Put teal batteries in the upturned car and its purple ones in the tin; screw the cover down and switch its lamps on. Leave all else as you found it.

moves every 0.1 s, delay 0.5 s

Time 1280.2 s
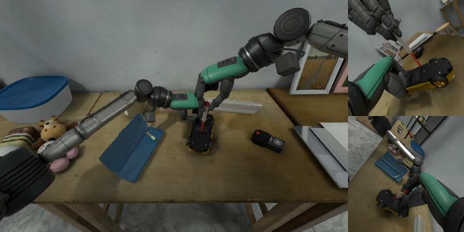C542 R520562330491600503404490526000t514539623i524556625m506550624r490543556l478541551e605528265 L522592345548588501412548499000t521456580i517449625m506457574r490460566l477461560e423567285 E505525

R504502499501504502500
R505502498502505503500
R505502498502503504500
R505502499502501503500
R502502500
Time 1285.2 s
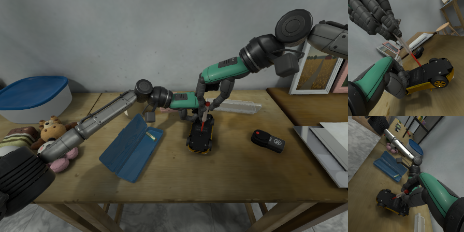C542 R520562331492600502405492529000t514539623i524556625m506550624r490543556l478541551e604528266 L522592345548588501412548499000t521456580i517450625m506457574r490460566l477461560e423567285 E505525

R507501497503498505500
R505501498
R503501499501500502500
hold
hold
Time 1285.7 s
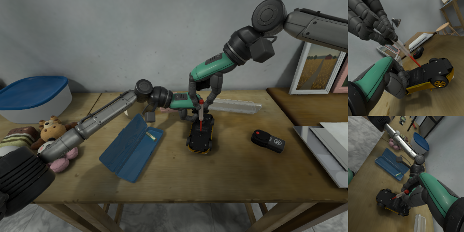C542 R517562333501600497404502527000t514539623i524557625m506550624r490543556l478541551e598524270 L522592345548588501412548499000t521456580i517450625m506457574r490460566l477461560e423567285 E505525

Li500499500
hold
hold
R500501502
hold
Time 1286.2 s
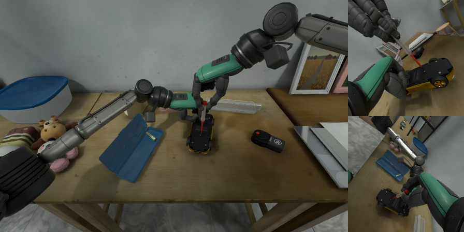C542 R519562332496600500403496526000t514539623i524557625m506550624r490543556l478541551e601526268 L522592345548588501412548499000t521456580i517450625m506457574r490460566l477461560e423567285 E505525

R499500502
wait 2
Rt501508498i498489496m500502501 Li499499500
hold
Rm500501500
Ri497488495
R500501501500502501500
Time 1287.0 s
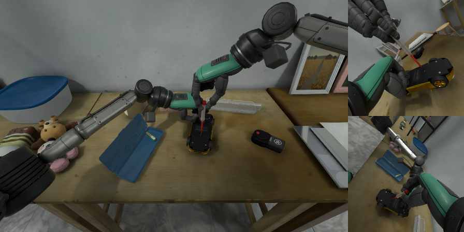C542 R519562332496600500403497526000t514539623i524557625m506550624r490543556l478541551e601526268 L522592345548588501412548499000t521456580i517449625m506457574r490460566l477461560e423567285 E505525

hold
R500500501500499500500
R499500501500495500500
R499500502499497500500
R500501501499501500500
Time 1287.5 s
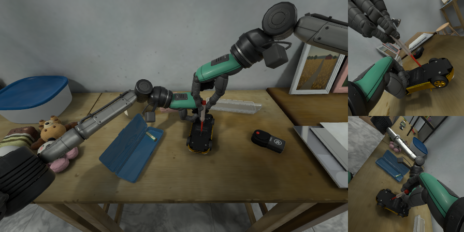C542 R519562332496600500403496526000t513539624i525556625m506551625r490543556l478541551e601526268 L522592345548588501412548499000t521456580i517449625m506457574r490460566l477461560e423567285 E505525

hold
hold
hold
R500500502
R501499502t503508497
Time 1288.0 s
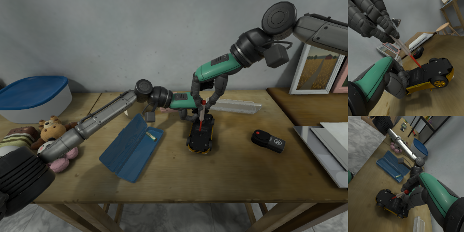C542 R519562332496600500403496523000t513539624i524556625m506551625r490543556l478541551e601527268 L522592345548588501412548499000t521456580i517449625m506457574r490460566l477461560e423567285 E505525

hold
R502500501
R502501501
R502501501
hold
R501500501
